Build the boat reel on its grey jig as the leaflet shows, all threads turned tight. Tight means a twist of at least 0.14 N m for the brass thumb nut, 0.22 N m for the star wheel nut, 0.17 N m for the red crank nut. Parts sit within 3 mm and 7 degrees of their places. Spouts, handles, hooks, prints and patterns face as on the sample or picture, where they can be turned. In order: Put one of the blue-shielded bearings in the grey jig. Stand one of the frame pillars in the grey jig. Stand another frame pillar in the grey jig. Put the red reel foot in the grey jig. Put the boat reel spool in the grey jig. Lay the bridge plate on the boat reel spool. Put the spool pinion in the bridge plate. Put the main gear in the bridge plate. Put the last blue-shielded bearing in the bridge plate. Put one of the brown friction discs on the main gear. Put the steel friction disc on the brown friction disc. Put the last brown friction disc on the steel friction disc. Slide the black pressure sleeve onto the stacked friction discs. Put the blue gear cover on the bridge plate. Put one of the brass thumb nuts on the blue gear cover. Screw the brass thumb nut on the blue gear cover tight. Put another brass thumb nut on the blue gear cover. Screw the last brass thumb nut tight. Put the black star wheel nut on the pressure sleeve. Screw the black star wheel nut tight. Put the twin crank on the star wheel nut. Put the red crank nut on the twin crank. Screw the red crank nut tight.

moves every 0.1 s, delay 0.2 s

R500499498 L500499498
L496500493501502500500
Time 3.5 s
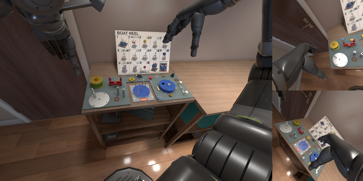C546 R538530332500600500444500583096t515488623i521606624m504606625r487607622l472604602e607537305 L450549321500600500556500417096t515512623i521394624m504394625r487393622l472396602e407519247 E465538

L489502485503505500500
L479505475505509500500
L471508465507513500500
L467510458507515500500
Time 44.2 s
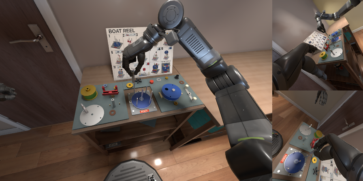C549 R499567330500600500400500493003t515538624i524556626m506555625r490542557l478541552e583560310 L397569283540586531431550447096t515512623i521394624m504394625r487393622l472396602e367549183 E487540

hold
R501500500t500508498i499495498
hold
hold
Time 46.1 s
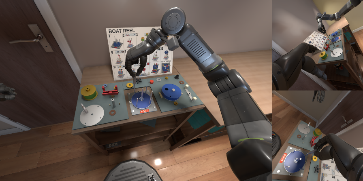C549 R500571332497600499400497496003t515537625i524556625m506555625r490542557l478541552e586563308 L397569283540586531432550447096t515512623i521394624m504394625r487393622l472396602e367549183 E487540

hold
R502498499
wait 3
R502501500
R501504500
R501510499
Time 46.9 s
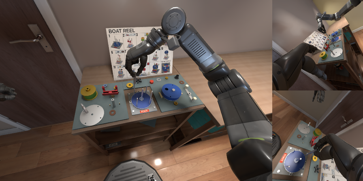C549 R501571332497600499400497496003t515537625i524556625m506555625r490542557l478541552e586563308 L397569283540586531431550447096t515512623i521394624m504394625r487393622l472396602e367549183 E487540

R501516499
R502520499
R502522499
R501522499
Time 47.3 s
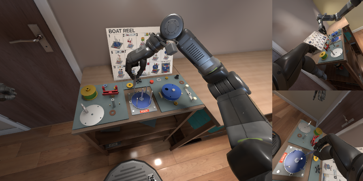C549 R501577332497600499400497496003t515537625i524556625m506555625r490542557l478541552e587566307 L397569283540586531431550447096t515512623i521394624m504394625r487393622l472396602e367549183 E487540

R501523500
R501523499
R501523499
R501523499
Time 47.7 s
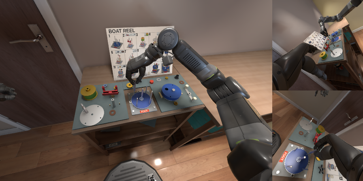C549 R500585332497600499400497496003t515537625i524556625m506555625r490542557l478541552e589571305 L397569283540586531432550447096t515512623i521394624m504394625r487393622l472396602e367549183 E487540

R501522500
R502517500t502508497
R502513499
hold
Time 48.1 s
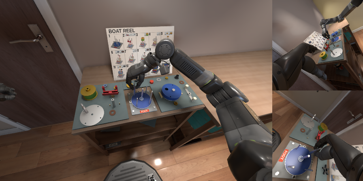C549 R500594332497600499400497496003t515537625i524556625m506555625r490542557l478541552e590575304 L397569283540586531432550447096t515512623i521394624m504394625r487393622l472396602e367549183 E487540

R501502499
hold
hold
Rt500504499i499498499m500498499
Rt500501500i500499500m500501500
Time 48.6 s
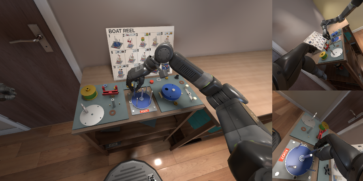C549 R500596332497600499400497496003t515537624i524556625m506555625r490542557l478541552e590576303 L397569283540586531432550447096t515512623i521394624m504394625r487393622l472396602e367549183 E487540

Rt500499500i500501500
Rt500499500i500502500m500502500
Rt500498500i500502500m500502500
Rt500498500i500502500m500502500
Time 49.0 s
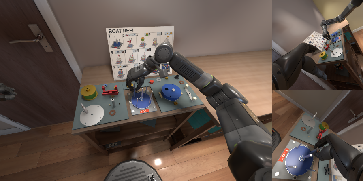C549 R500596332497600499400497496006t515536625i524557626m506556626r490542557l478541552e590576303 L397569283540586531431550447096t515512623i521394624m504394625r487393622l472396602e367549183 E487540

Ri500502500m500502500
Rm500502500r500500502l500499502
Rr500499506l501497503
Rl501498505
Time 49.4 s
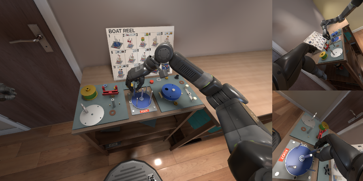C549 R500596332497600499400497496011t515534625i524560626m506559626r490542558l478540553e590576303 L397569283540586531431550447096t515512623i521394624m504394625r487393622l472396602e367549183 E487540

R501493499
R501483499r500500502l500500503e500489503
R501471499r500500502l500500503
R502462499r500500502l500500502
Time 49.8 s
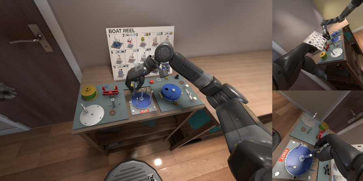C549 R500593332497600499400497496011t515534625i524560626m506560626r490541563l479539557e590575304 L397569283540586531431550447096t515512623i521394624m504394625r487393622l472396602e367549183 E487540

R499462498t500495500i500505500m500505500
R495468495m500506500r500499501
R485481488
R473493480501501499500t500498500
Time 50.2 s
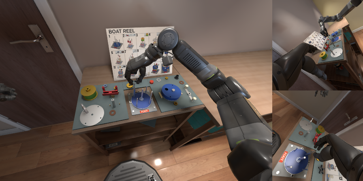C549 R499580331497600499400497496018t515530625i524564626m506564626r490541565l478539559e587568307 L397569284540586531432550447096t515512623i521394624m504394625r487393622l472396602e367549183 E487540

R463505474
R457513470501502499500
R458519470500502499500
R463523473
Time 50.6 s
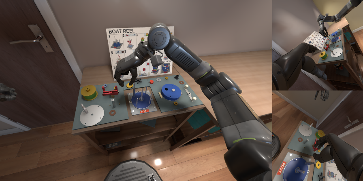C549 R484582321499600500400499498022t515529625i524565626m506566626r490540566l478539559e579568310 L397569284540586531431550447096t515512623i521394624m504394625r487393622l472396602e367549183 E487540

R473524480501501499500
R485521489
R494514495e497505500
R499507498e501502500
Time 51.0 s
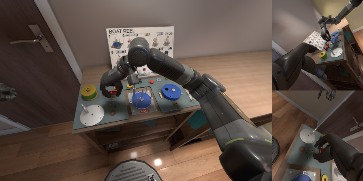C549 R475590315500600501400500499022t515529625i524565626m506566626r490540566l478539559e570572311 L398569284540586531431550447096t515512623i521394624m504394625r487393622l472396602e368549183 E487540

R501502499
hold
hold
hold
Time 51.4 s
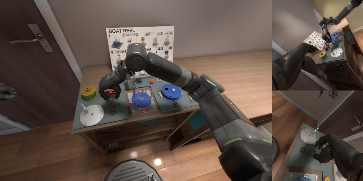C549 R474592314500600501400500499022t515529625i524565626m506566626r490540566l478539559e571572311 L398569283540586531431550447096t515512623i521394624m504394625r487393622l472396602e368549183 E487540

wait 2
R501506499
R501512499499500500500
R501516499
R501514500
R501509499
